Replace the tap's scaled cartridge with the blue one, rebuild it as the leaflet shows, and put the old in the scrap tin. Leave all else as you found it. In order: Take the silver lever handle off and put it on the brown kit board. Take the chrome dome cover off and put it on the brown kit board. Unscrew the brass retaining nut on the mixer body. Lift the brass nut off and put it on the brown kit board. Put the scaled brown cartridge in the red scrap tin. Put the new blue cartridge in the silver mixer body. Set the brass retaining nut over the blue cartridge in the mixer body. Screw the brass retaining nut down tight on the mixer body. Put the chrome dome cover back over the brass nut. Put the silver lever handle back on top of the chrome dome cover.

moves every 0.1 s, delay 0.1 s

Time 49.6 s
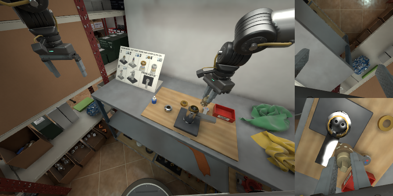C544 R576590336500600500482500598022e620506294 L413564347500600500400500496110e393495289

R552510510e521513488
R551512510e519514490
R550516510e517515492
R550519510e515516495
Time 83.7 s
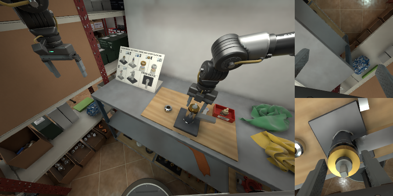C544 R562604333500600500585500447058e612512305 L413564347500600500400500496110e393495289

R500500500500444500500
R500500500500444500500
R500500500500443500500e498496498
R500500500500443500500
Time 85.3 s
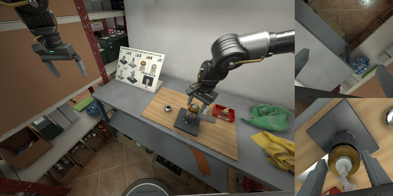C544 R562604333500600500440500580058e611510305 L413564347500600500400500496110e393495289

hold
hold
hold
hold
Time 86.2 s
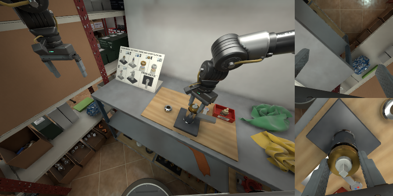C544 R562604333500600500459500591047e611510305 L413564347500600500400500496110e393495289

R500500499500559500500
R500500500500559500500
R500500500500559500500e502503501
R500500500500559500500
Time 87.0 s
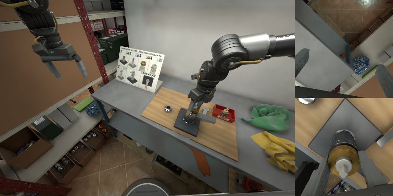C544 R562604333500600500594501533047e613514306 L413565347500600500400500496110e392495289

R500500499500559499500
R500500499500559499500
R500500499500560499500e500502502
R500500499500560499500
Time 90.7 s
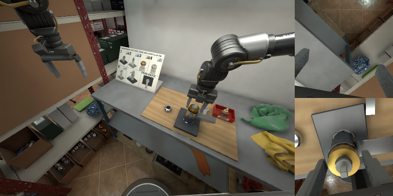C544 R562604333500600500593500464058e612512305 L413565347500600500400500496110e392495289

R500499499500444500500
R500499500500443500500e499495498
R500500500500443501500
R500500500500443500500
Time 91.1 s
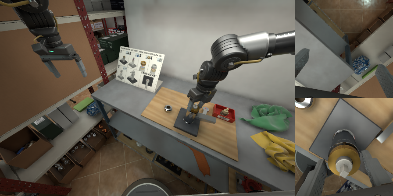C544 R562604333500600500586500551058e611510305 L413564347500600500400500496110e392495289

R500500500500444500500
R500500500500444500500e503504501
R500500500500444500500
R500500500500443500500
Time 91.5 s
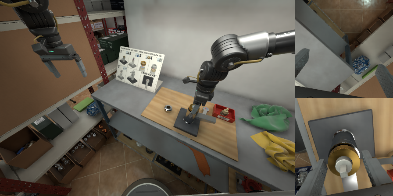C544 R561604333500600500525500597058e612511305 L413564347500600500400500496110e393495289

R500500500500443500500
R500500499500457500500e499496499
R500500499500478500500
hold
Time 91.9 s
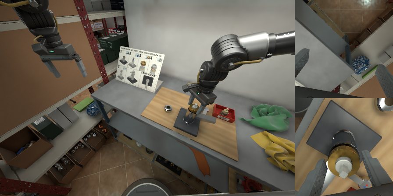C544 R561604333500600500462500593058e611511305 L413564347500600500400500496110e392495289

R500500500499499500479
hold
hold
hold
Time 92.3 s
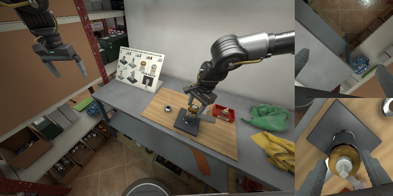C544 R562605333500600500457500590053e611510305 L413565347500600500400500496110e392495289

hold
R500500500500513500500
R500500500500533500500
R500500500501548500500
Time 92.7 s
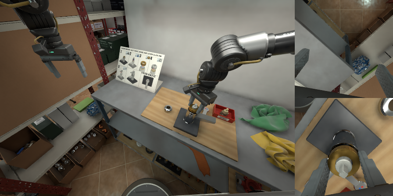C544 R562605333500600500462500593048e611511305 L413565347500600500400500496110e392495289

R500500500501553500500e502502500
R500500499500553500500
R500500499500553500500
R500500499500553500500
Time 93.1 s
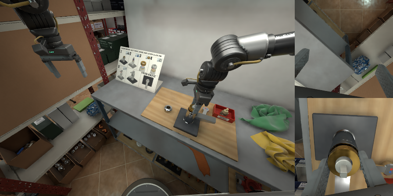C544 R562605333500600500539500592048e612513305 L413565347500600500400500496110e392495289

R500500499500553500500e501502500
R500500499500553500500
R500500499500554500500
R500500499500553499500e500502501
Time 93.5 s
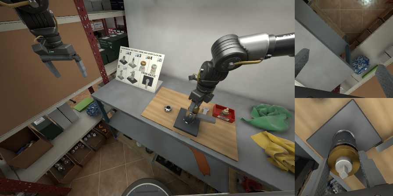C544 R562604333500600500587500549048e613513306 L413564347500600500400500496110e392495289

R500500499500553499500
R500500499500553499500
R500500499500554500500e500502501
R500500500500554500500
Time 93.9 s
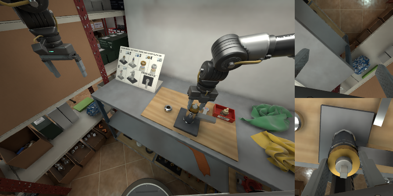C544 R562604333500600500595500468048e613515306 L413564347500600500400500496110e393495289

R500500500500553500500
R500500500500553500500
R500500500500553500500e500502501
R500500499500550500500
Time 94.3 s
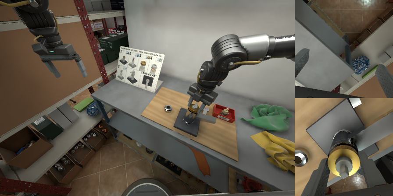C544 R562604333500600500556500417048e614516306 L413564347500600500400500496110e393495289

R500500499500545500500
R500500499500538500500
R500500499500531500500
R500500499500525500500
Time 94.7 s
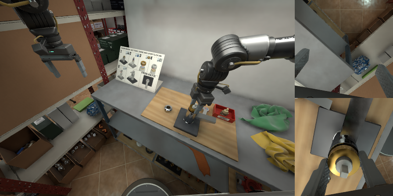C544 R562605333500600500496500400048e614517307 L413565347500600500400500496110e393495289

R500500499500520500500e499498500
R500500499500516500500
R500500499500514500500
R500500499500513500500e498497499
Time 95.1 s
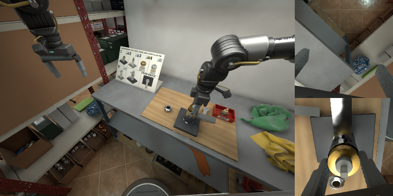C544 R562605333500600500466500406048e614517307 L413565347500600500400500496110e392495289

R500500499500512500500e496491497
R500500499500512500500
R500500499500513500500
R500500499500513500500
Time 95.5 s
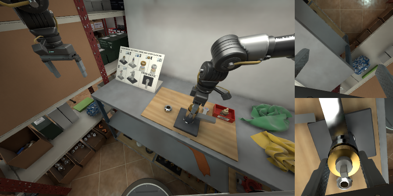C544 R562605333500600500449500414047e613515306 L413565347500600500400500496110e392495289

R500500499500513500500
R500500499500511500500
R500500499500498500500
hold
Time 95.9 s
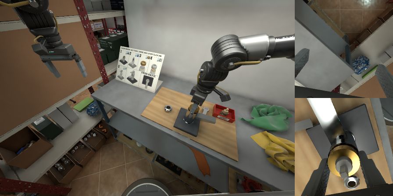C544 R562605333500600500438500422047e613515306 L413564347500600500400500496110e392495289

hold
hold
hold
R500500499500498500522
hold
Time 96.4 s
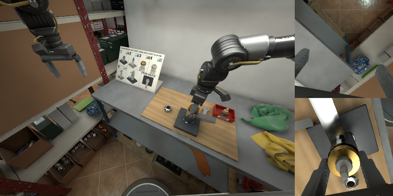C544 R562605333500600500440500420047e614516306 L413565347500600500400500496110e392495289

hold
hold
hold
hold
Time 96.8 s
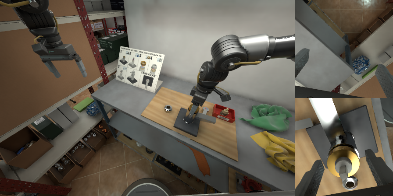C544 R562605333500600500441500419069e614516306 L413564347500600500400500496110e392495289

R500498501
R500491500
R500482500
R500474499
R498471501500499500506e496481490
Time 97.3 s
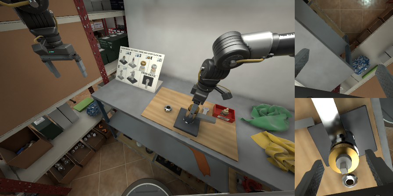C544 R562601333500600500442500419069e614514305 L413565347500600500400500496110e392495289

R491474506500494500500e487477493
R483481514500488500500e476477500
R473491523500482500500e466486511
R466501530500477499500e459495519
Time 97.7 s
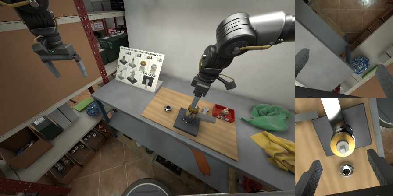C544 R558591336500600500449500414075e609505303 L413564348500600500400500496110e392495289

R463513532500473500500e458509526
R465523530500473500500e462516527
R471532525500473500500
R476538521501473500500
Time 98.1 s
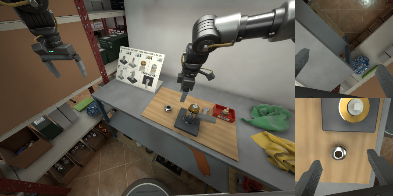C544 R545595347500600500481500402075e593507312 L413564347500600500400500496110e393495289

R481543516501473500500
R486544511501474500500
R492542507500474500500
R496535504500475501500
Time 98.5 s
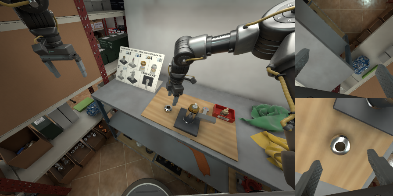C544 R536611354501600500519500402075e582517320 L413564347500600500400500496110e393495289

R498526501500479501500
R500517500501484500500
R500508500501492500500
hold
